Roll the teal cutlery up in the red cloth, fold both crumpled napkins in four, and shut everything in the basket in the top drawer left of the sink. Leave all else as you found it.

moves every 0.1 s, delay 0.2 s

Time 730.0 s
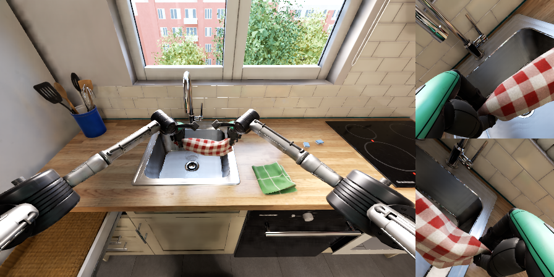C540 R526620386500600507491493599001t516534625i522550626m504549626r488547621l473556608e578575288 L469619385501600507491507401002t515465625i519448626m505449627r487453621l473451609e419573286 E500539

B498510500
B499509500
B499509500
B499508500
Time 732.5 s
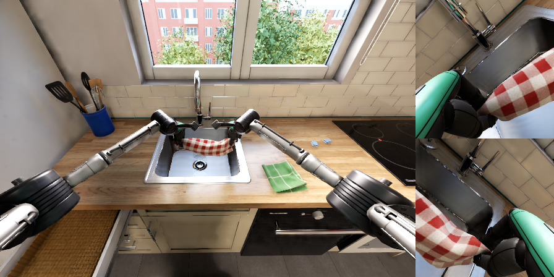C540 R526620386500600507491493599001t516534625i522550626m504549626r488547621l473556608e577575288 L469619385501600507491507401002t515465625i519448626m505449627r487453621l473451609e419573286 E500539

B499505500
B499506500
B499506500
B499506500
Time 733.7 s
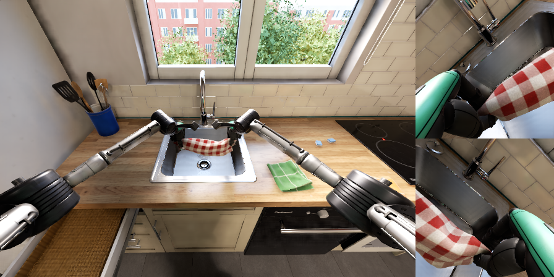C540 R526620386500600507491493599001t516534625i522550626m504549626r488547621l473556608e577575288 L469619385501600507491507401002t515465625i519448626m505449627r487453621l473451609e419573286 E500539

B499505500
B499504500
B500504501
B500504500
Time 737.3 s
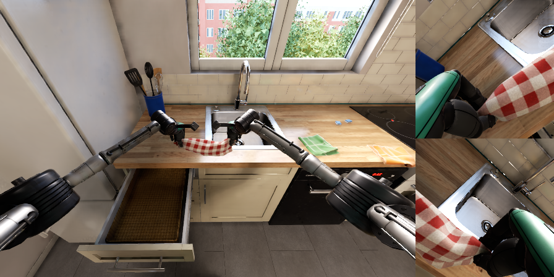C540 R526620386500600507491493599001t516534625i522550626m504549626r488547621l473556608e578575289 L469619385501600507491507401002t515465625i519448626m505449627r487453621l473451609e419573287 E500539

B495527500
B493536500
B491543500
B490548500
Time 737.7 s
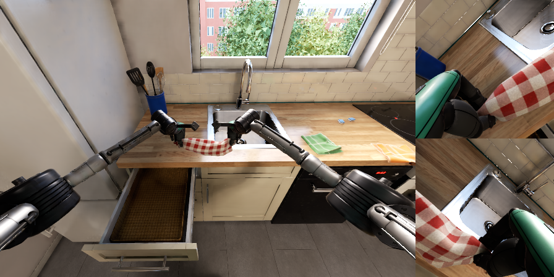C540 R526621386499600507492493599001t516534625i522550626m504549626r488547621l473556608e575575287 L469619385500600507491507401002t515465625i519448626m505449627r487453621l473451609e417573286 E500539

B490551500
B490552500
B490551500
B490548500
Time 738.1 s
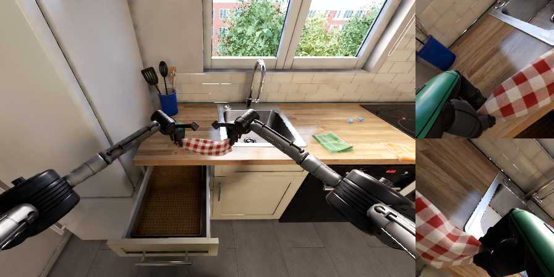C540 R526620386500600507491493599001t516534625i522550626m504549626r488547621l473556608e577575288 L469619385501600507491507401002t515465625i519448626m505449627r487453621l473451609e419573287 E500539

B491543500
B492536500
B494528500
B496519500
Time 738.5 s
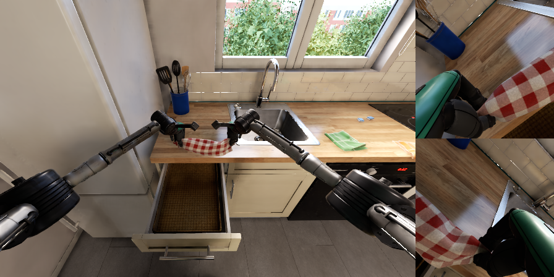C540 R527620386500600507491493599001t516534625i522550626m504549626r488547621l473556608e578575288 L469619385501600507491507401002t515465625i519448626m505449627r487453621l473451609e420573286 E500539

hold
hold
hold
hold
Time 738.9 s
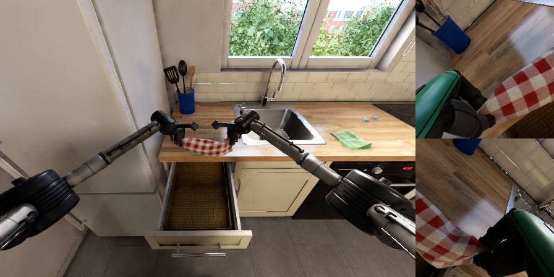C540 R527620386500600507491493599001t516534625i522550626m504549626r488547621l473556608e578575288 L470619385501600507491507401002t515465625i519448626m505449627r487453621l473451609e420573287 E500539

hold
hold
hold
hold
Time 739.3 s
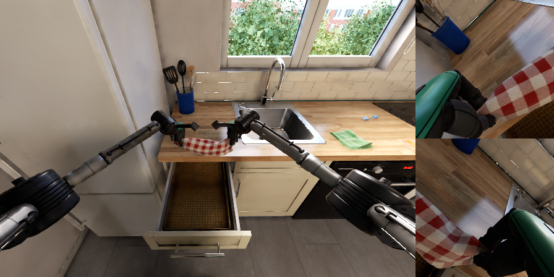C540 R526620386500600507491493599001t516534625i522550626m504549626r488547621l473556608e577575288 L469619385501600507491507401002t515465625i519448626m505449627r487453621l473451609e418573286 E500539

hold
hold
hold
hold
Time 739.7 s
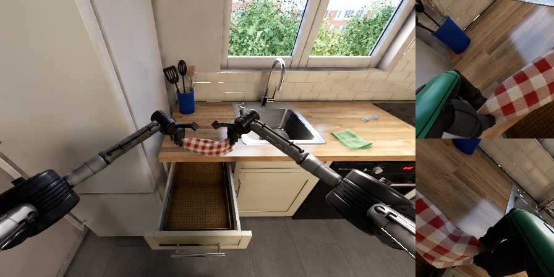C540 R526620386500600507491493599001t516534625i522550626m504549626r488547621l473556608e577575288 L469619385501600507491507401002t515465625i519448626m505449627r487453621l473451609e419573286 E500539

hold
hold
hold
hold
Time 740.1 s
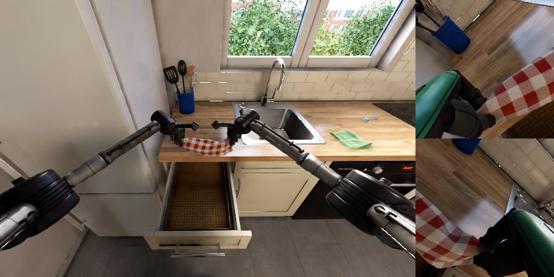C540 R526620386500600507491493599001t516534625i522550626m504549626r488547621l473556608e577575288 L469619385501600507491507401002t515465625i519448626m505449627r487453621l473451609e419573286 E500539

hold
R499500497501500500500 L499500496501500500500
R497500493502499500500 L498500493502500500500
R496502486504498501500 L496501487504500500500
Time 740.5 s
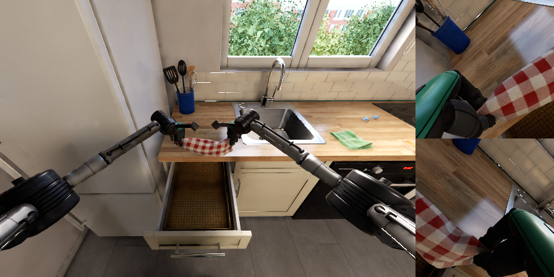C540 R526620386500600507491493599001t516534625i522550626m504549626r488547621l473556608e577575288 L469619385501600507491507401002t515465625i519448626m505449627r487453621l473451609e419573286 E500539

R494502482506498501500 L495502483506501499500
R494504479507498501500 L493503478507501499500
R492504478508498501500 L493503477508501499500
R493506478507498501500 L493505479508500499500
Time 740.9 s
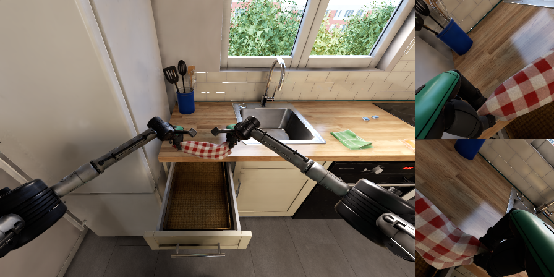C540 R524621381499599514489486598001t516534625i522550626m504549626r488547621l473556608e581578285 L468620380501599514490514401002t515465625i519448626m505449627r487453621l473451609e413576282 E500539

R493509481507497501500 L495509482507501499500
R494513486507497502500 L496514486507501499500
R495518491507498502500 L497518490507502499500
R496521494507498501500 L497521493507502499500
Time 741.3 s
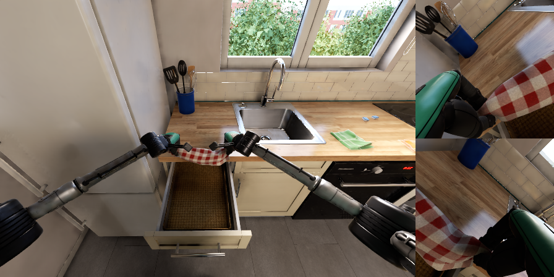C540 R522624373497597524486476596001t516534625i522550626m504549626r488547621l473556608e587583278 L465623372503597524490524404001t515465625i519448626m505449627r487453621l473451609e405579273 E500539

R496523496507498501500 L497522495507502499500
R496523496507498501500 L497523496507501499500
R496523496507499501500e496511490 L498523496507501499500e501510489
R496523496507499501500 L498523496507502499500e503511489
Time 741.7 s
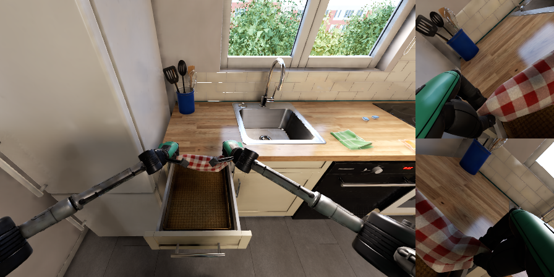C540 R520632371494594533484466593001t516534625i522550626m504549626r488547621l473556608e587588272 L464631370504594534488534407001t515465625i519448626m505449627r487453621l473451609e403584267 E500539

R497523498507498502500 L498523497507502499500e505512488
R497522501506498502500 L499522500506502499500e509514490
R498521503506498501500 L500522503506502499500e512514492
R498522505506498501500 L501522506506503499500
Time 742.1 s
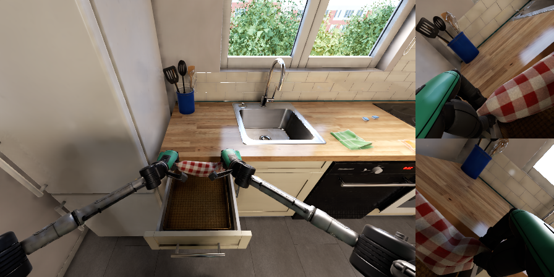C540 R518642371491590542483457589001t516534625i522550626m504549626r488547621l473556608e585592268 L463641369506590542486543411001t515465625i519448626m505449627r487453621l473451609e404588262 E500539

R499521507506497501500 L501522507506503499500
R499521509505497501500 L501521508505502499500
R499519510504498501500 L501520509504502499500
R499517511504499501500 L501517511504501499500
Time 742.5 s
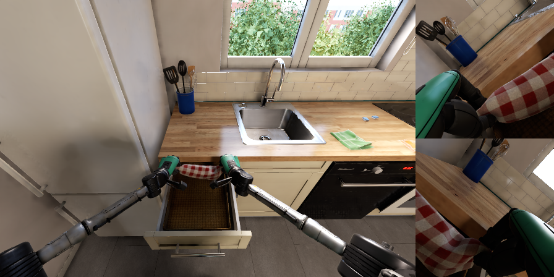C540 R518651373489587549480450584001t516534625i522550626m504549626r488547621l473556608e579597265 L464650372509587549483550415001t515465625i519448626m505449627r487453621l473451609e410594259 E500539

R499514511503499501500 L501514511
R499511509 L501510509502500499500
R499506506501500500500 L500505507
R499502503 L500503503501500500500
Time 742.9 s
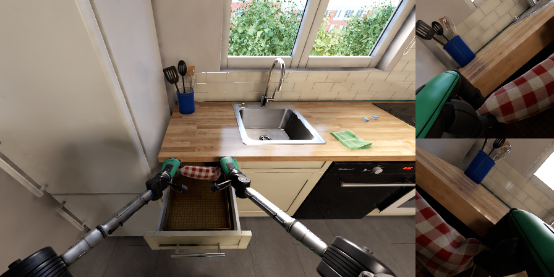C540 R517658378486584552479447582001t516534625i522550626m504549626r488547621l473556608e570600265 L464657377511585552483553417001t515465625i519448626m505449627r487453621l473451609e420599259 E500539

hold
hold
hold
hold
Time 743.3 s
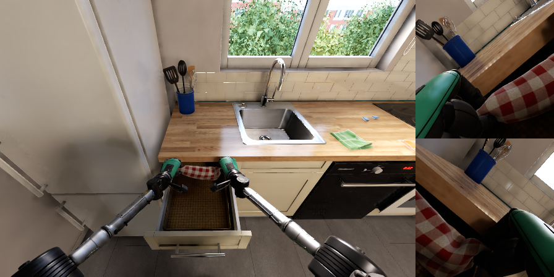C540 R517659379487584552479446582001t516534625i522550626m504549626r488547621l473556608e566601265 L464658378511584553482554418001t515465625i519448626m505449627r487453621l473451609e424601259 E500539

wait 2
R500500500 L501501500
R500502500 L501502500
R500503501 L501504500
R500504501501500500500 L501505500
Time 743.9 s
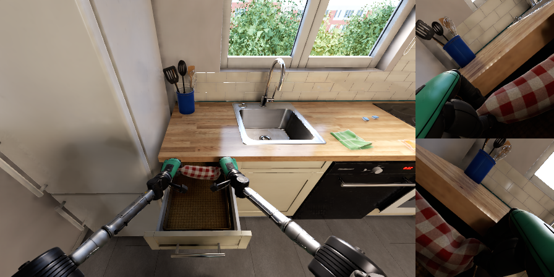C540 R517659379487584552479446582001t516534625i522550626m504549626r488547621l473556608e566601265 L464658378511584553483554418001t515465625i519448626m505449627r487453621l473451609e424601259 E500539

R500504501 L501506500500501500500
R499505499 L501505500
R500503500e498500501 L501505500
R500504500500499501500e499500501 L502505500
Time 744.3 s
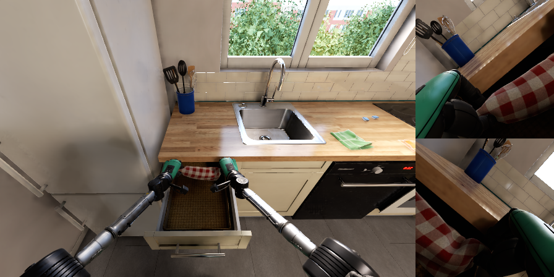C540 R517661379487584553479445581001t516534625i522550626m504549626r488547621l473556608e563601265 L465660378512584553482554418001t515465625i519448626m505449627r487453621l473451609e427602259 E500539

R500504500e497500501 L502505499
R499505499e496501499 L501505498
R500504498e497501499 L501504498
R499504497e498501499 L501505498
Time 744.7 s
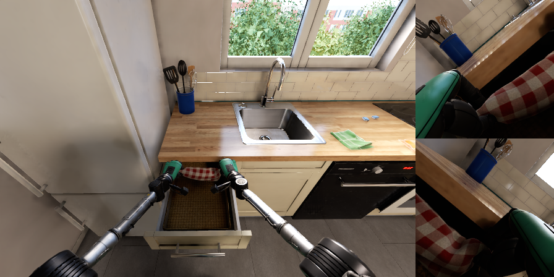C540 R516663379486584553479445581000t516534625i522550626m504549626r488547621l473556608e562601265 L465663378512584553482554418001t515465625i519448626m505449627r487453621l473451609e431603259 E500539

R500504497 L501505497
R500504497 L501505497500501500500
R500504497 L501505497
R500504497 L502504497
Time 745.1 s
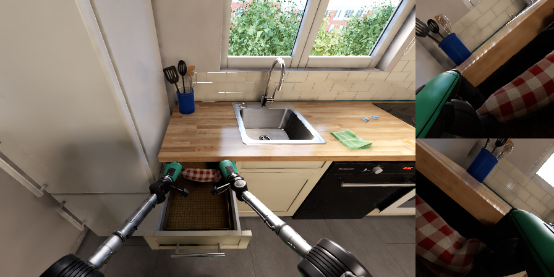C540 R516664379486584553479445581000t516534625i522550626m504549626r488547621l473556608e561602265 L465665377512584553482554418001t515465625i519448626m505449627r487453621l473451609e434604258 E500539

R500504496 L501505496
R499503496e503499501 L501504496
R499503496 L501505496
R500503497 L502504497
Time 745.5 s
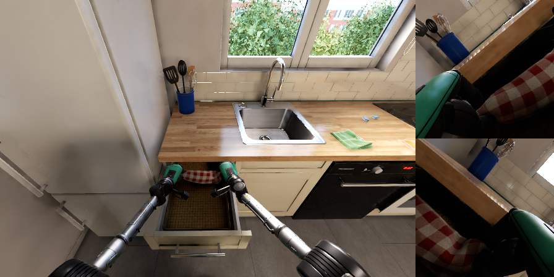C540 R517667377486584553479445581000t516534625i522550626m504549626r488547621l473556608e561602264 L466667376512584553481554418001t515465625i519448626m505449627r487453621l473451609e437605256 E500539

R500504496 L501505497
R500503497 L501504496
R500503496 L500504496
R500503496 L501504496
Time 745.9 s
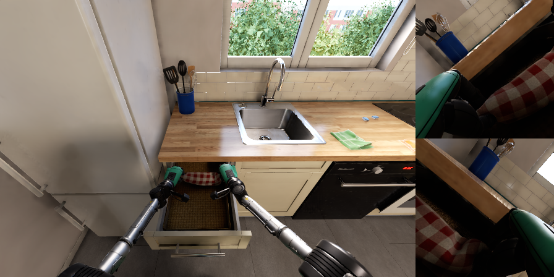C540 R516668376486584553479445581000t516534625i522550626m504549626r488547621l473556608e562602264 L466669375512584553481554418001t515465625i519448626m505449627r487453621l473451609e441606255 E500539

R499503496 L501505496
R500502496 L501505496
R500503496 L500504496
R500503496 L500504496
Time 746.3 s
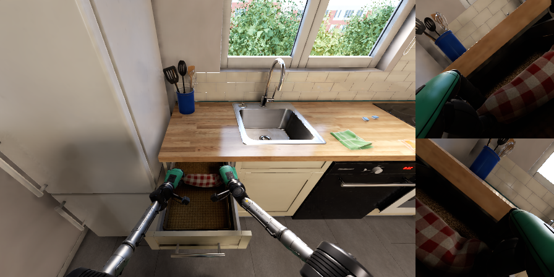C540 R517669374486584553479445581000t516534625i522550626m504549626r488547621l473556608e562602264 L466671373512584553481554418001t515465625i519448626m505449627r487453621l473451609e443606254 E500539

R500502497 L500503496
R500502497 L501503497
hold
hold
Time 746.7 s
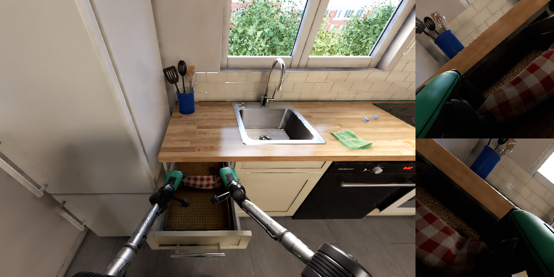C540 R517671373486584553479445581000t516534625i522550626m504549626r488547621l473556608e562603263 L466673372512584553481554418001t515465625i519448626m505449627r487453621l473451609e445607253 E500539

Rt501522492i497487494m500492496l500501500
Rt501515495i498490496m500494497
Rt500513496i499491496
Rl500501501
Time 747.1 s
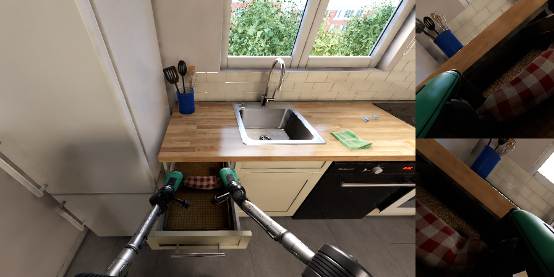C540 R517671373486584553479445581001t516534625i522551626m504549626r488547621l473556608e563603263 L467674372512584553481554418001t515465625i519448626m505449627r487453621l473451609e446607253 E500539

hold
Rt501513496i498491497m501495497
hold
Rl500499500
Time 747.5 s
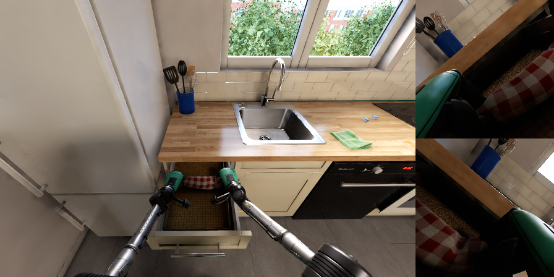C540 R517671373486584553479445581001t515534625i523551626m504549626r488547621l473557609e563603263 L467674372512584553481554418001t515465625i519448626m505449627r487453621l473451609e446607253 E500539

hold
R499500499
hold
Rl500499500
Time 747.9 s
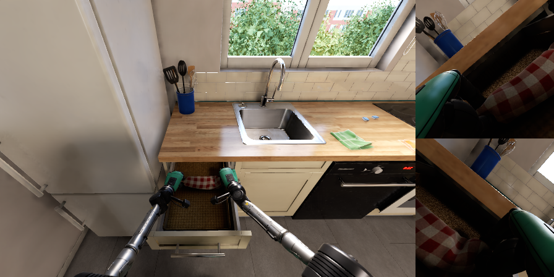C540 R517671373486584553479445581001t515533625i522550626m504549626r488547621l473557609e563603263 L467674372512584553481554418001t515465625i519448626m505449627r487453621l473451609e446607253 E500539

hold
Rt501514496
Rt501515495i498491496m500494497l500499500 L500500500
R500499500499500500500 L500501499500499501500
R500500500498500499500 L500502499499498503500
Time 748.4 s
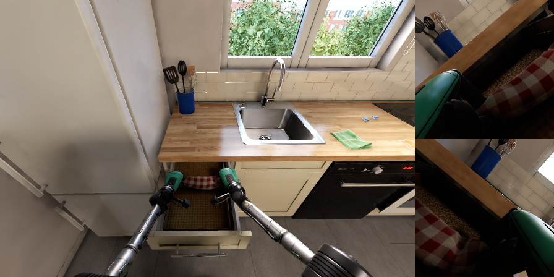C540 R516671372486584553479445581001t515533625i522550626m504549626r488547621l473556609e563603263 L466674372512584553481554418001t515465625i519448626m505449627r487453621l473451609e446607253 E500539

R500500500497500499500t501513497i499491497l500499500e500501500 L500504499498497505500
R499500500496500499500m501495498 L500505500498497507500
R500500500496499499500 L500505499498497507500
R500501500496499499500t501513496l500499500 L500505499498497506500
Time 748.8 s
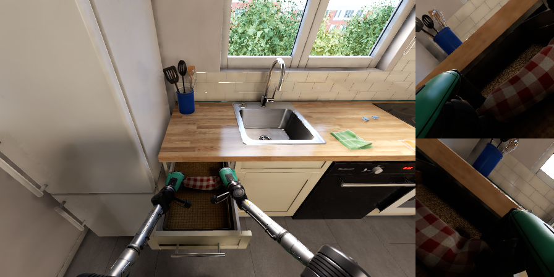C540 R516671372486585550478448583001t515534625i521551626m504549626r488547621l473555609e562603262 L466675371507585552481552417001t515465625i519448626m505449627r487453621l473451609e447607253 E500539

R500501500497500499500t501514495m500494497 L500504499498497505500
R500500500498500499500t501513496 L500503500498498503500
Rl500499500 L500501500
Rt501514496
